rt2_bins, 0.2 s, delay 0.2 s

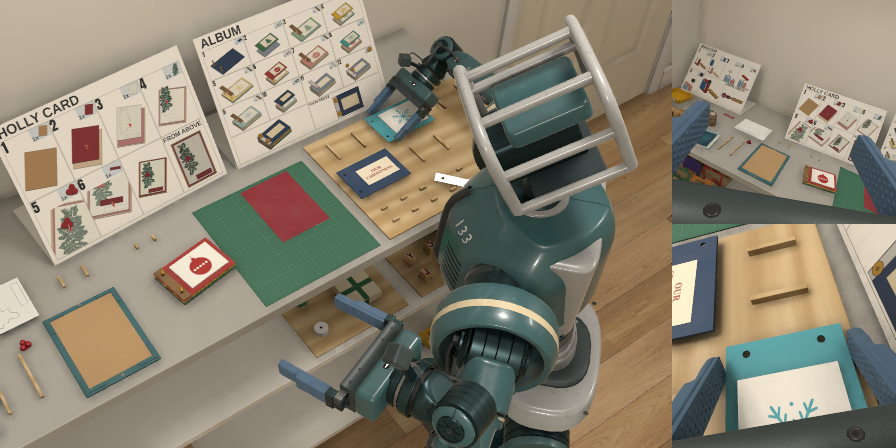R 354 -568 846, 52 60 -60, 76 -65 0, 94. L 272 359 1326, 93 -35 -7, -35 -94 1, 110. Base. Camera 100 991 2287, 15 -64 -75, -97 -24 1

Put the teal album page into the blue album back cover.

0 132 135 141 128 128 128 61 128 128 128 128 128 128 0 128 128 128
